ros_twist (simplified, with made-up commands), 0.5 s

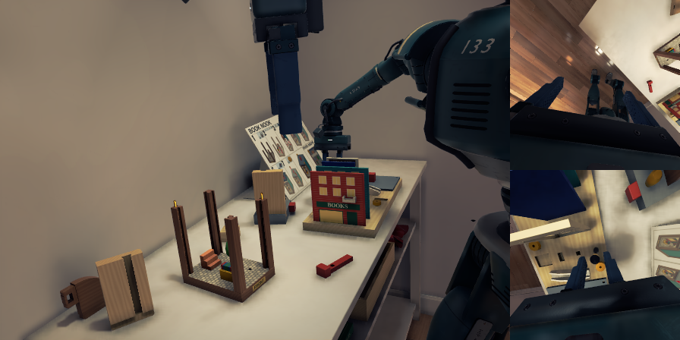R 194 -679 114, 8 16 -98, 88 -48 0, 32. L 403 204 470, 0 0 -100, 0 -100 0, 110. Base. Camera 437 653 540, 1 -96 -28, -99 2 -11

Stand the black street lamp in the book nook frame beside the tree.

right_twist: {linear: {x: 0.001, y: 0.000, z: -0.024}, angular: {x: 0.00, y: 0.00, z: 0.00}}
right_gripper: {position: 0.032}
left_twist: {linear: {x: 0.000, y: 0.000, z: 0.000}, angular: {x: 0.00, y: 0.00, z: 0.00}}
left_gripper: {position: 0.110}
cmd_vel: {linear: {x: 0.000, y: 0.000}, angular: {z: 0.000}}
